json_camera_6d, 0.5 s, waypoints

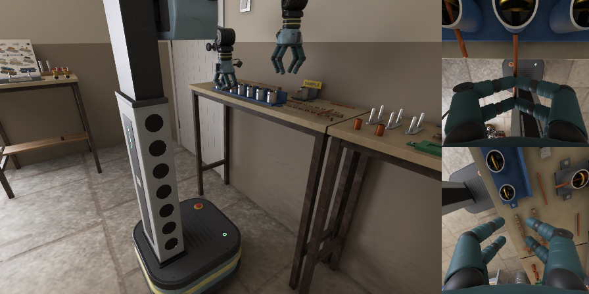R 241 -284 834, 0 90 43, 96 -12 24, 32, tips 19 -24 131, 19 24 131, -19 24 131, -19 -24 131. L 19 -249 1020, 1 90 43, 56 35 -75, 0, tips 19 6 109, 19 -6 109, -19 -6 108, -19 6 108. Base. Camera 1063, -1 -90 -43
{"right": {"position": [0.241, -0.284, 0.834], "rotation": [-0.272, -0.413, 0.869, 0.962, -0.121, 0.243], "gripper": 0.032, "thumb": [0.019, -0.024, 0.131], "index": [0.019, 0.024, 0.131], "middle": [-0.019, 0.024, 0.131], "ring": [-0.019, -0.024, 0.131]}, "left": {"position": [0.019, -0.249, 1.020], "rotation": [0.826, -0.250, 0.504, 0.563, 0.348, -0.749], "gripper": 0.000, "thumb": [0.019, 0.006, 0.109], "index": [0.019, -0.006, 0.109], "middle": [-0.019, -0.006, 0.108], "ring": [-0.019, 0.006, 0.108]}, "base": [0.000, 0.000, 0.000]}

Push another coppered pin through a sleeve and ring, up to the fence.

{"right": {"position": [0.241, -0.284, 0.834], "rotation": [-0.272, -0.413, 0.869, 0.962, -0.122, 0.243], "gripper": 0.032, "thumb": [0.019, -0.024, 0.131], "index": [0.019, 0.023, 0.131], "middle": [-0.019, 0.024, 0.130], "ring": [-0.019, -0.024, 0.131]}, "left": {"position": [0.026, -0.251, 1.024], "rotation": [0.826, -0.250, 0.504, 0.563, 0.348, -0.750], "gripper": 0.000, "thumb": [0.019, -0.003, 0.102], "index": [0.019, 0.007, 0.098], "middle": [-0.019, 0.007, 0.097], "ring": [-0.019, -0.006, 0.098]}, "base": [0.000, 0.000, 0.000]}
